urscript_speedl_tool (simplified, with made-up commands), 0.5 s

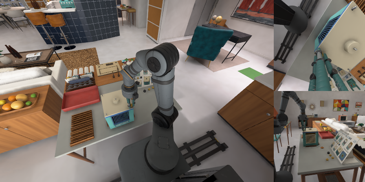R -46 626 427, 0 100 0, -99 0 -15, 25. Base. Camera 874, 0 74 67, 100 0 0

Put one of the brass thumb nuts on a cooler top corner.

speedl(in_tool([0.000, -0.001, 0.010, -0.01, 0.01, 1.41]), a=5)
rq_move(255)
set_base([0.000, 0.000, 0.000])
